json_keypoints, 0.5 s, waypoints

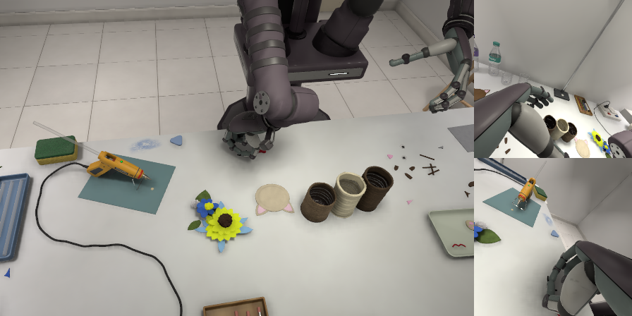R 550 -319 20, -1 -2 -100, -63 -77 2, 0, tips 17 32 121, 18 46 122, 7 37 67, -9 35 60, -22 34 54. L 607 38 278, 18 -84 -51, -96 -25 8, 114, tips 15 24 137, 21 -109 141, 4 -109 141, -13 -110 136, -28 -111 118. Camera 1128 -465 722, -62 15 -77, 17 98 5
{"right": {"points": [551.1, -317.2, 140.3, 555.9, -311.6, 20.1, 543.2, -327.1, 20.5], "thumb": [17.4, 32.4, 121.3], "index": [18.1, 46.0, 122.4], "middle": [6.9, 37.2, 67.3], "ring": [-9.0, 35.3, 59.8], "little": [-22.3, 34.2, 53.8]}, "left": {"points": [586.3, 138.7, 339.4, 542.7, 20.7, 283.9, 672.2, 54.4, 272.8], "thumb": [15.1, 24.4, 137.4], "index": [21.1, -109.3, 140.6], "middle": [4.0, -109.3, 140.5], "ring": [-12.6, -110.0, 135.9], "little": [-28.0, -111.1, 118.1]}}

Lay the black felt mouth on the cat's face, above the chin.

{"right": {"points": [562.9, -314.2, 148.3, 563.5, -305.7, 28.2, 561.2, -325.5, 28.4], "thumb": [17.8, 36.4, 119.4], "index": [18.7, 42.2, 120.5], "middle": [6.9, 37.3, 67.2], "ring": [-9.0, 35.4, 59.7], "little": [-22.2, 33.8, 54.7]}, "left": {"points": [585.9, 138.5, 339.3, 542.4, 20.5, 283.8, 671.9, 54.2, 272.9]}}
